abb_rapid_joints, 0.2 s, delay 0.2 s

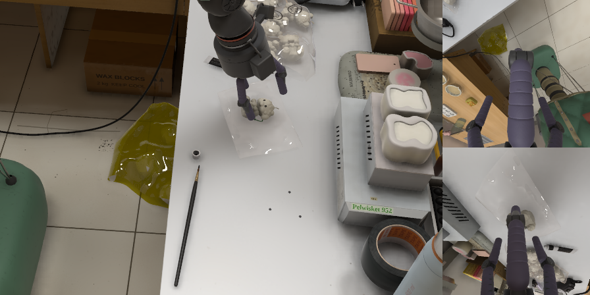R joints -5 79 15 38 -33 34 108, 766 -39 44, 34 5 -94, -93 -15 -34, 71. L joints -7 31 14 108 -36 36 38, 479 123 210, 0 0 -100, 0 -100 0, 102. Torso joints 244. Camera 668 -798 838, 3 63 -78, 100 3 7
T_ROB_R: MoveAbsJ [-5.3,78.5,14.8,38.0,-32.8,34.0,107.9], vmax, fine, tool0;
T_ROB_R: g_MoveTo 70.9;
T_ROB_L: MoveAbsJ [-7.1,30.6,13.6,107.8,-35.6,35.9,37.6], vmax, fine, tool0;
T_ROB_L: g_MoveTo 102.0;
Set_torso [244.0];

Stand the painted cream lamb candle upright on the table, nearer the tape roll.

T_ROB_R: MoveAbsJ [-4.6,85.1,11.0,32.8,-30.9,35.6,104.9], vmax, fine, tool0;
